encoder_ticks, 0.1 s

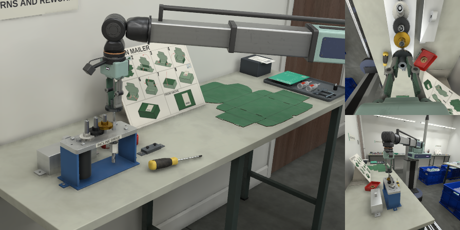R joints 46 92 211 211 0 -92 135, 666 -629 998, 0 0 -100, 0 -100 0, 20. Torso joints 704. Camera 1678 520 1581, -69 -62 -38, -68 73 5
2567,3095,211,211,2047,999,3579,20,704

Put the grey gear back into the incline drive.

2567,3093,211,211,2047,1002,3579,16,704
